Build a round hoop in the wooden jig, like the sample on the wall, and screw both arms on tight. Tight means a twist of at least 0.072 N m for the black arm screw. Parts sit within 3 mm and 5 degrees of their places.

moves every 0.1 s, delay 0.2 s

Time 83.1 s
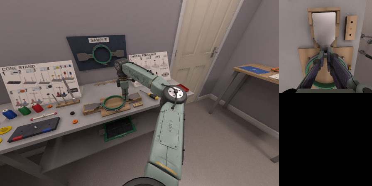C535 R469604392500600500524500403008e532559329

R502501503500561500500e499494499
R502501503500561500500
R503501502500560500500e500494499
R503501502500560500500
R503501501500561500500e502493497
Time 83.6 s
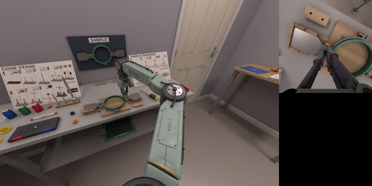C535 R470604394500600500424500435008e531556329

R503501500500560500500
R503501499500561500500e502492497
R503501498500561500500
R503501498500561500500e502489496
R502501498500561500500
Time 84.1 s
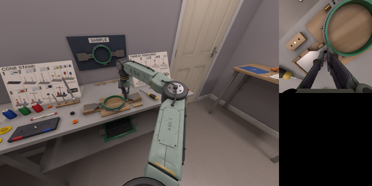C535 R472604394500600500407500538008e532552327

R502501497500561500500
R501501497500561500500e501490496
R500501496500562500500
R500501497500554500508e499488496
R500501500500512500500
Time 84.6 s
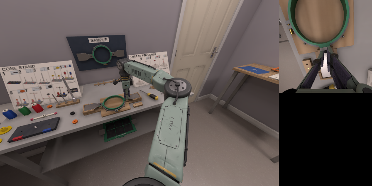C535 R473605393500600500491500600008e533548325

R500501502500468500500
R499500503500444500500e500511504
R500500504500440500500
R499500504500438500500e498509504
R498500503500440500500e498508504
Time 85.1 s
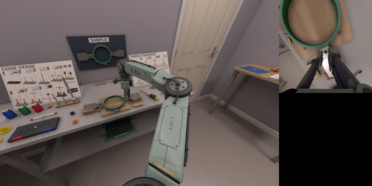C535 R473605393500600500492500600016e533548325

R497500502500439500500
R497500502500439500500e497508503
R497501502501439500500
R496500500501438500500e499506502
R496500499500439500500e497504503
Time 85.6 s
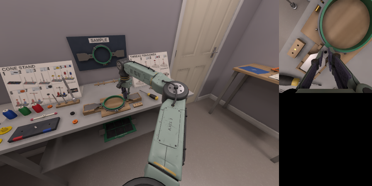C535 R472605394499600500407500538016e532553328

R496500499500439499500e498506502
R497500498500439500500e499506502
R498501497500439500500
R499500497500440500500e501505501
R498500497500440500500
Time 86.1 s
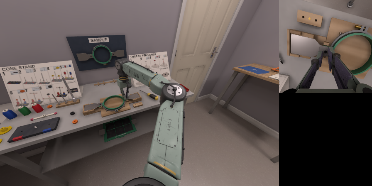C535 R470605394500600500425500433016e531556329

R499500497501439500500e502503500
R500501496500439500500
R502500497500440500500e504505499
R502501497500439500500
R503500498500440500500e504504499
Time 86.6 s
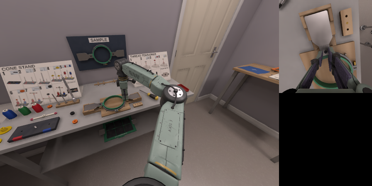C535 R469605392500600500525500403016e532559329

R502500498500439500500
R503501498500439500500e503502499
R503501499500439500500
R504501501500440500500e501502500
R503501501500448500491
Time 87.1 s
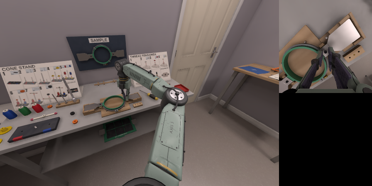C535 R471605391500600500598500479016e534561329

R501501500500488500500
R498501500500532500500e500500500
R496500500500556500500
R496500501500562500500e497493500
R496500501500561500497e498493499
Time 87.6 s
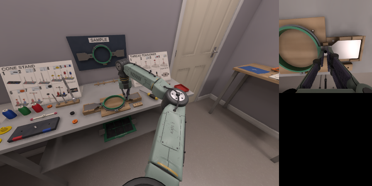C535 R472605391500600500598500522008e535562329

R497500502500561500500e497494500
R498500503500560500500
R498500503500562500500e497495500
R499500504500561500500
R499500504500561500500e497494500
